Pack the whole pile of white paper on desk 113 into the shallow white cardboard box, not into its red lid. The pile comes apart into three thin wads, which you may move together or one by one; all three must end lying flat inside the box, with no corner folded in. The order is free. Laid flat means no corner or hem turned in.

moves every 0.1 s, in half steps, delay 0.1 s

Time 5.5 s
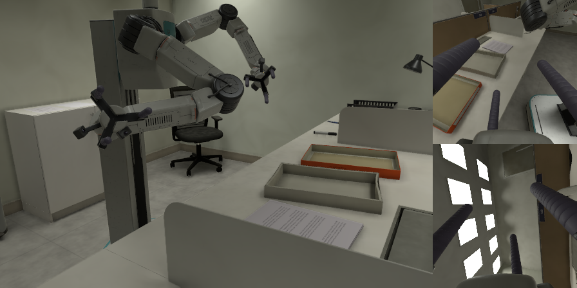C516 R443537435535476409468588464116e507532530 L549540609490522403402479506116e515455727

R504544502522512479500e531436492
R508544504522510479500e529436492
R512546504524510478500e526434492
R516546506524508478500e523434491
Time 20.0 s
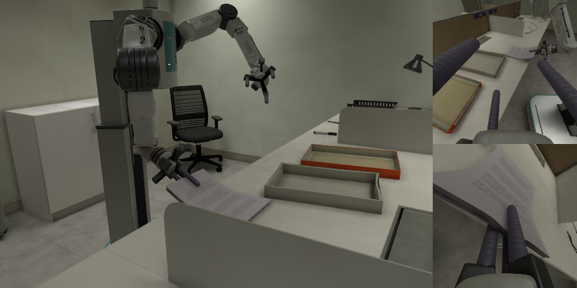C516 R484607498571548449539412473017e446506464 L549540609490522403402479506116e515455727

R566454451
R566452451
R567450453
R562446456
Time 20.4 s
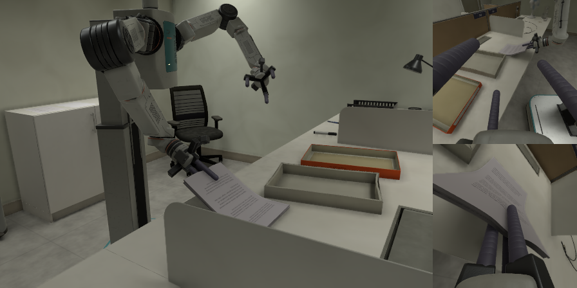C516 R499597487571548448539412472018e427494460 L549540609490522403402479506116e515455727

R558438461
R552428466500496500500e396486515
R547420467501496502500e405484518
R546414468501496502500
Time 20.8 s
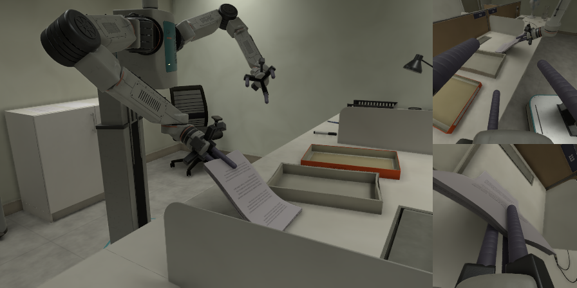C516 R512583479571550450541413471017e405490464 L549540609490522403402479506116e515455727

R547410469500496500500
R547410469500496500500
R547410469501496502500
R552414473501496502500
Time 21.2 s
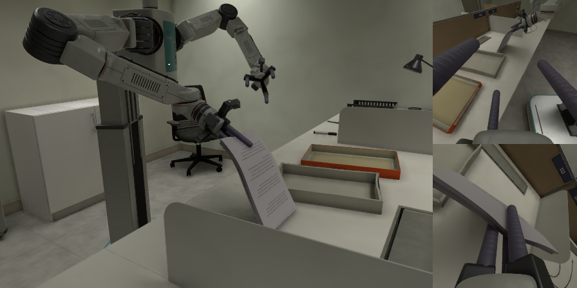C516 R522564471571553453544415471017e395489467 L549540609490522403402479506116e516455727

R559420480501496502500
R572430491
R583442500500496500500
R590454513501496502500
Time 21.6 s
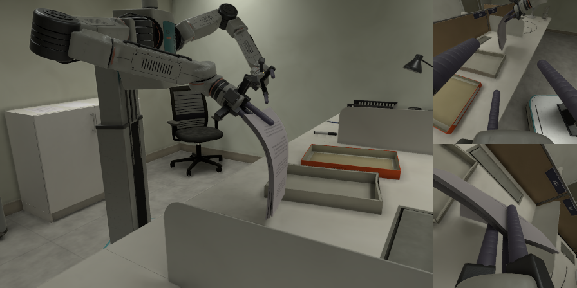C516 R538550468571555456547416471017e404489464 L549540609490522403402479506116e515455727

R588464524500496503500
R587476539498494501500
R585488550500494500500
R583494559499494498500
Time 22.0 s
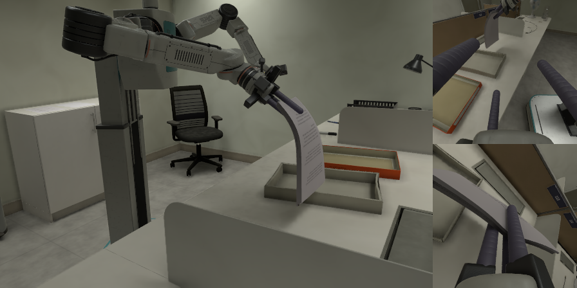C516 R561546477571557460550418472017e426487460 L549540609490522403402479506116e515455727

R584498563499494498500
R584500563499494498500
R584500563499494498500e606500518 Le502502499
R583500562499494498500
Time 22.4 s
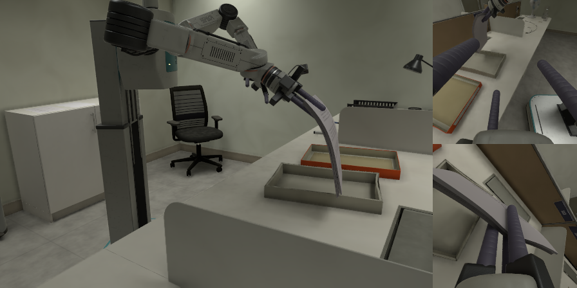C516 R578547489573557462551418474017e451485462 L549540609490522403402479506116e515455727

R577500561500494500500
R570496554499494498500
R560496546499494498500
R548498537
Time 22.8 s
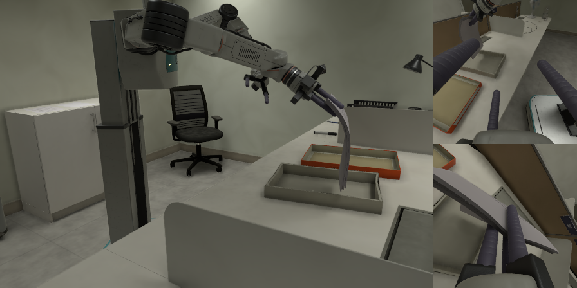C516 R594548501574558466553419475017e469485468 L549540609490522403402479506116e515455727

R538496529499496498500
R524496520
R514494512
R505494507
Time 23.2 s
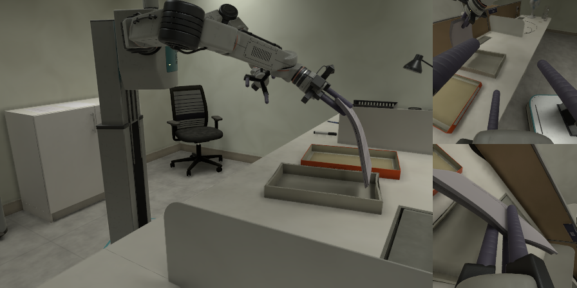C516 R601549505574558467553419476017e476484472 L549540609490522403402479506116e515455727

hold
hold
hold
hold
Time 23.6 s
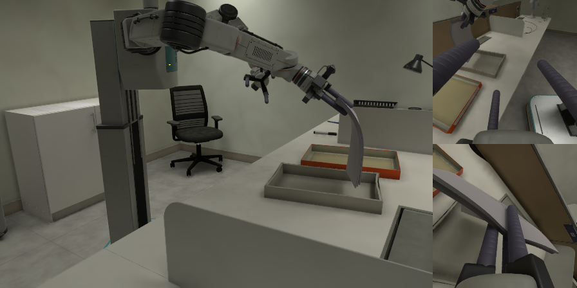C516 R601549505574558467553419476017e476484472 L549540609490522403402479506116e515455727

hold
hold
hold
hold
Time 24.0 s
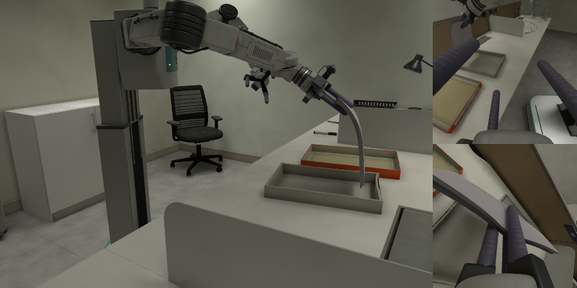C516 R601549505574558467553419476017e476484472 L549540609490522403402479506116e515455727

hold
hold
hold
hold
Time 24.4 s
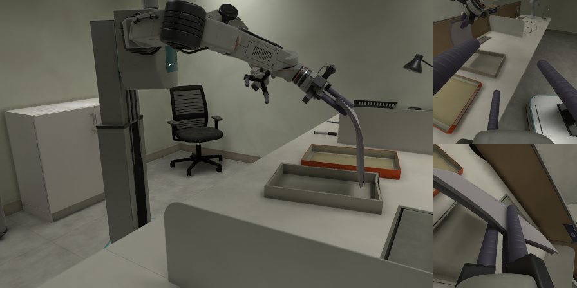C516 R601549505574558467553419476017e476484472 L549540609490522403402479506116e515455727

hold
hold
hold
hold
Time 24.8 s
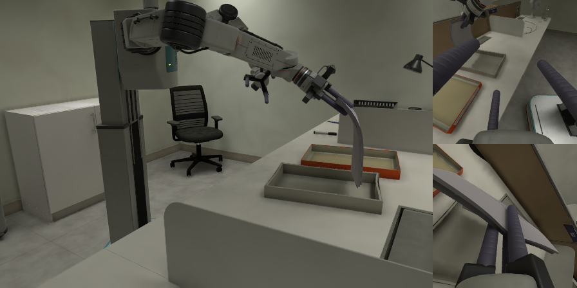C516 R601549505574558467553419476017e476484472 L549540609490522403402479506116e515455727

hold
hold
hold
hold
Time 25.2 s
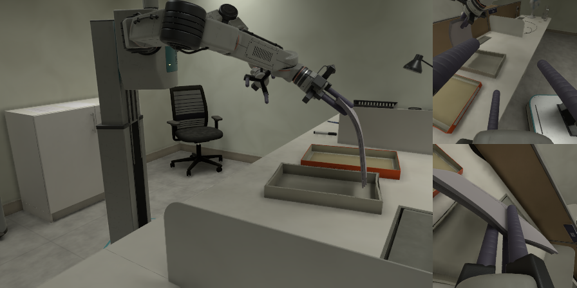C516 R601549505574558467553419476017e476484472 L549540609490522403402479506116e515455727

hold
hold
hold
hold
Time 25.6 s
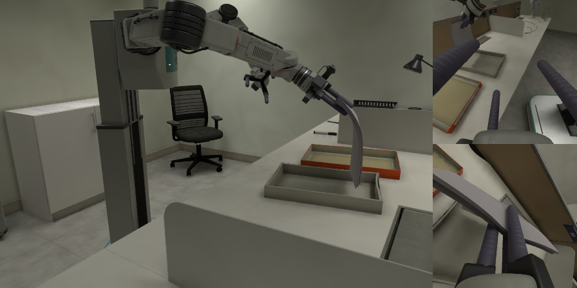C516 R601549505574558467553419476017e476484472 L549540609490522403402479506116e515455727

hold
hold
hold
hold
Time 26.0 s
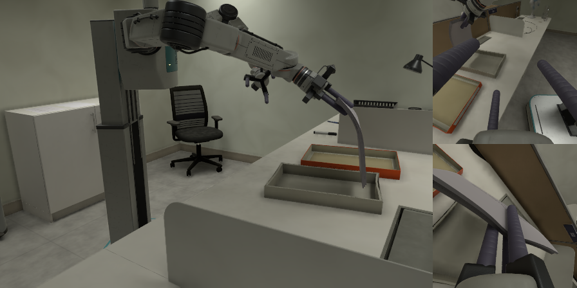C516 R601549505574558467553419476017e476484472 L549540609490522403402479506116e515455727

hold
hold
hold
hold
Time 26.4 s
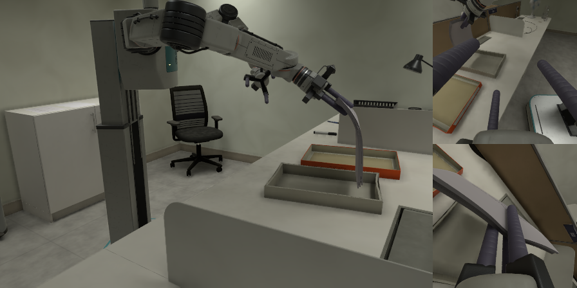C516 R601549505574558467553419476017e476484472 L549540609490522403402479506116e515455727

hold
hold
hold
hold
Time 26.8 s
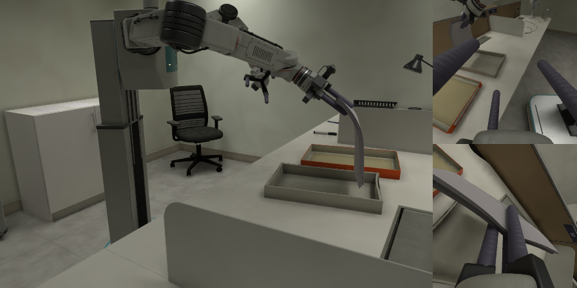C516 R601549505574558467553419476017e476484472 L549540609490522403402479506116e515455727

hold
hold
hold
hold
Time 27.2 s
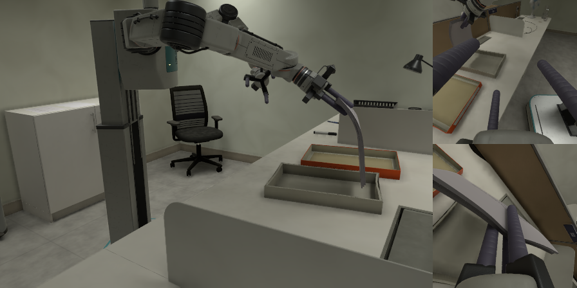C516 R601549505574558467553419476017e476484472 L549540609490522403402479506116e515455727

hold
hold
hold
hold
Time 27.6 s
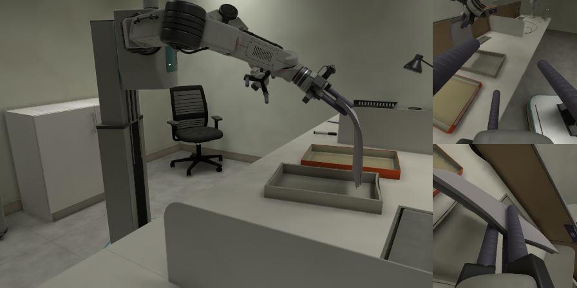C516 R601549505574558467553419476017e476484472 L549540609490522403402479506116e515455727

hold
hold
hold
R497504502
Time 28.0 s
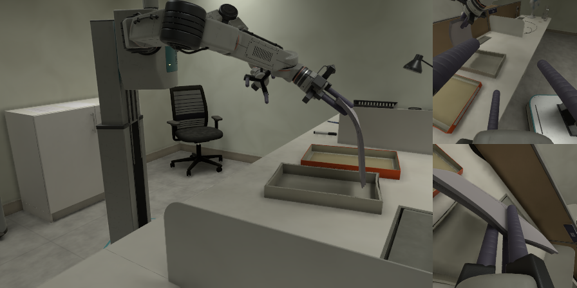C516 R601549505574558467553419476017e476484472 L549540609490522403402479506116e515455727

R497518502500498497500
R497538502500496497500
R495550503502496499500e501532502
R484552509502496499500e497530500
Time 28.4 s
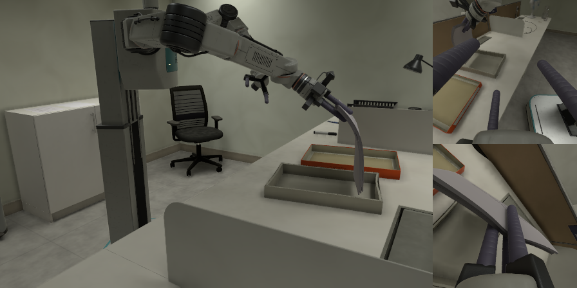C516 R601557506575558469553419476017e476489472 L549540609490522403402479506116e515455727

R470548514502498499500
R459544519501498502500
R453544521501500504500
R449550521502500506500
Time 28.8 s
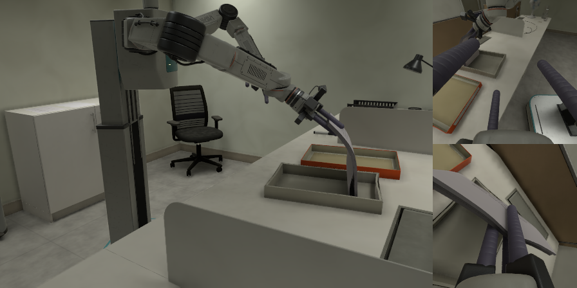C516 R593568509575560471555420476017e475492471 L549540609490522403402479506116e515455727

R452556522505500507500
R452560522503500508500
R452558522502500506500
R453560521502500506500e501528504
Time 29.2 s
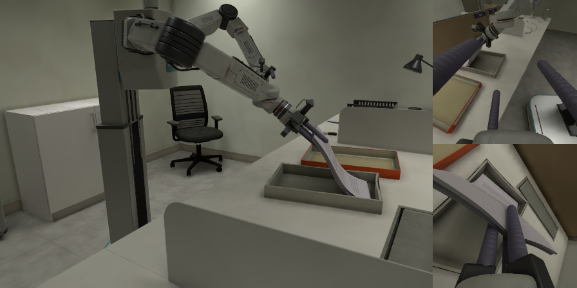C516 R582584514571565472559424474018e474496471 L549540609490522403402479506116e515455727

R457562518505500507500e502530506
R463564517505500507500e506528508
R469564515502498506500e506526508
R472564512502498506500
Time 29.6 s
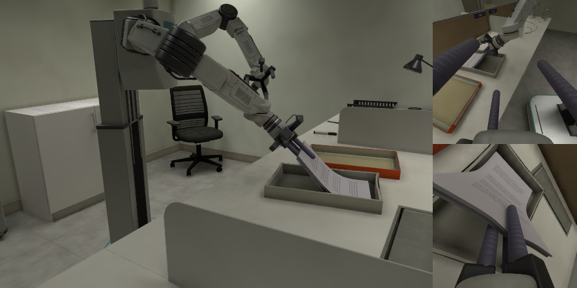C516 R575597517568568473563427472017e474502473 L549540609490522403402479506116e515455727

R478560511505500507500
R485552506503500505500
R489546505502500506500
R492536503502500506500
